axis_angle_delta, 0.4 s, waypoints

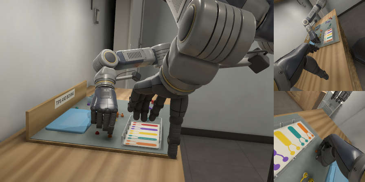R 498 127 21, -2 5 -100, -27 96 5, 0, tips 18 39 106, 19 52 108, 7 44 74, -10 40 66, -21 39 60. L 349 394 145, 8 -18 -98, -40 89 -20, 96, tips 15 12 123, 21 -106 124, 4 -106 125, -13 -107 122, -28 -104 102. Base. Camera 352 852 313, 10 -97 -21, -99 -11 8

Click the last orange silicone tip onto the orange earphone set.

right position: 2.0 0.2 0.6; gripper: 0.7; thumb: 0.0 -0.8 0.0; index: -0.1 1.1 -0.1; middle: 0.0 0.0 0.0; ring: 0.0 0.0 0.0; little: 0.0 0.0 0.0
left position: 0.0 0.0 0.0; rotation: 1.00 -0.01 0.03 0.1
base: 0.0 0.0 0.0
